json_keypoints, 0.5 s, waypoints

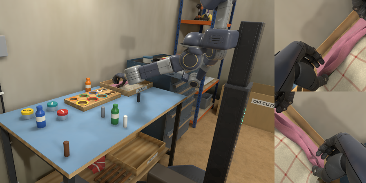R 684 -166 42, 46 0 -89, 86 23 44, 24, tips 15 27 124, 21 66 125, 4 66 125, -12 67 122, -27 69 109. L 696 7 41, 46 -1 -89, -86 25 -44, 24, tips 15 -27 124, 21 -67 125, 4 -67 125, -12 -67 122, -28 -69 109. Base. Camera -237 1110 501, 53 -78 -33, -81 -58 7
{"right": {"points": [629.0, -165.8, 148.6, 664.9, -171.3, 32.1, 702.8, -161.0, 51.5], "thumb": [15.1, 27.4, 124.2], "index": [20.8, 66.0, 125.2], "middle": [3.8, 66.4, 125.2], "ring": [-12.5, 66.8, 121.7], "little": [-27.3, 68.8, 108.8]}, "left": {"points": [641.3, 7.5, 147.7, 677.0, 12.3, 31.1, 715.2, 1.4, 50.8], "thumb": [15.2, -27.3, 123.9], "index": [20.9, -66.7, 125.1], "middle": [4.0, -66.6, 124.8], "ring": [-12.5, -67.0, 121.8], "little": [-27.6, -69.1, 109.0]}, "base": [0.0, 0.0, 0.000]}

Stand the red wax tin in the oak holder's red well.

{"right": {"points": [588.9, -164.5, 156.4, 622.7, -170.2, 39.3, 661.1, -159.8, 58.1], "thumb": [15.2, 27.2, 124.2], "index": [20.8, 66.1, 125.2], "middle": [3.8, 66.5, 125.1], "ring": [-12.5, 66.9, 121.7], "little": [-27.2, 69.1, 109.2]}, "left": {"points": [598.0, 8.6, 154.3, 632.1, 13.3, 37.2, 670.8, 2.5, 56.5], "thumb": [15.0, -26.6, 123.9], "index": [21.0, -66.0, 125.3], "middle": [4.0, -66.7, 124.8], "ring": [-12.4, -67.1, 121.9], "little": [-27.5, -69.2, 108.9]}, "base": [0.0, 0.2, 0.000]}
